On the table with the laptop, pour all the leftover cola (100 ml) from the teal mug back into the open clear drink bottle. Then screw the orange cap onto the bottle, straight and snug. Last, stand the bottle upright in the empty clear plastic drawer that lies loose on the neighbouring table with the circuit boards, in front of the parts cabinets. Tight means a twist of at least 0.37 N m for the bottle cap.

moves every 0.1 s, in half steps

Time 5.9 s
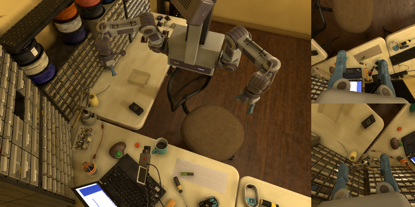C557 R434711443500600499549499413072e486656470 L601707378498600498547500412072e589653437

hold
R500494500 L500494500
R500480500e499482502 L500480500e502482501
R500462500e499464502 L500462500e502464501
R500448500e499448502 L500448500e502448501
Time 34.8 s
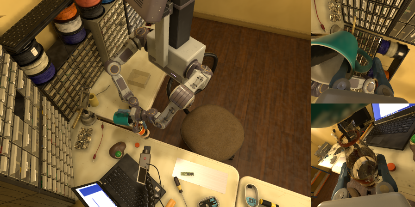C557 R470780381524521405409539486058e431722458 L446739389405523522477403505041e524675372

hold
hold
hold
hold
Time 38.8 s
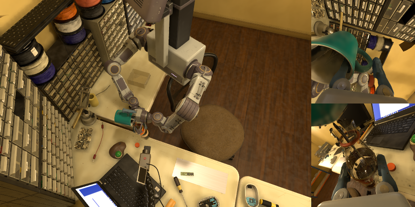C557 R471780382524520405409540486058e431723458 L451736388403500523500400500041e530688363

L505496499
L505496499502500508500e523522486
L505496499
L507496497502500508500e524526487
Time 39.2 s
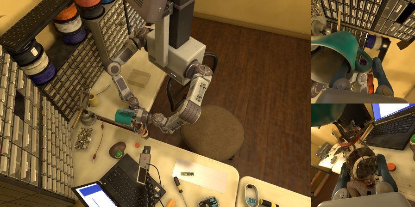C557 R471780381524520405409540486058e432723458 L452735388403496522504400499041e533691362

L507496497501500510500
L508496498503500511500e521530489
L508496498503500511500
R498498499 L509496496503500511500e522530490
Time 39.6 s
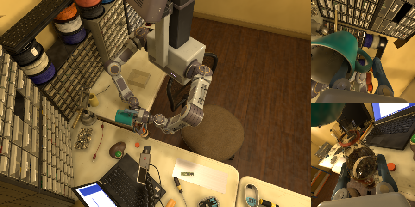C557 R471780382524520405409540486058e432723458 L454735388403491522509400497041e536695360

L509496496502500513500e519532493
L509496496502500513500e521534492
L511496497502500513500e519534493
L511494497503500514500e519530493
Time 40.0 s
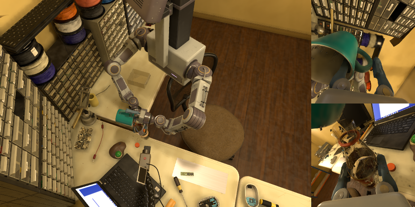C557 R470780381524520405409540486058e431723458 L455735387404485522515401496041e539700359

L509496496503500511500e516528496
L508498498504500509500e519526495
hold
L503498499501500505500e515520498
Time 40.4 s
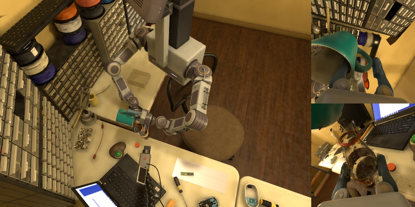C557 R470780381524520405409540486058e431723458 L457734387405479522520402495041e542704358

hold
L501498498
hold
hold
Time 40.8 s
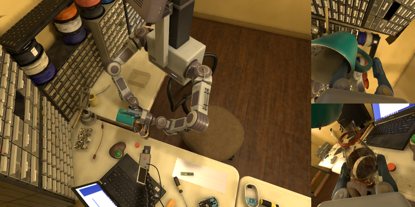C557 R470780381524520405409540486058e431723458 L457734387405478522521402495041e543706358

hold
hold
hold
hold
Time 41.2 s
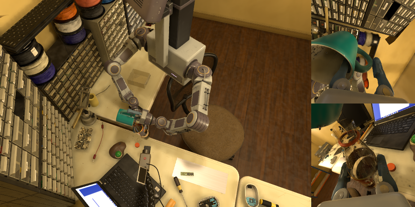C557 R470780381524520405409540486058e431723458 L457734387405478522521402495041e543706358

hold
hold
hold
L495498501499500497500
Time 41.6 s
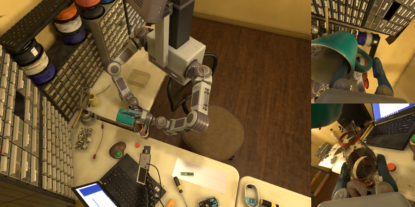C557 R470780381524520405409540486058e431723458 L457734387405478522521402495041e543706358

L489496503498500492500
L481494505496500484500
L471492506494500475500
R496500507501498503500 L462494510492502463500
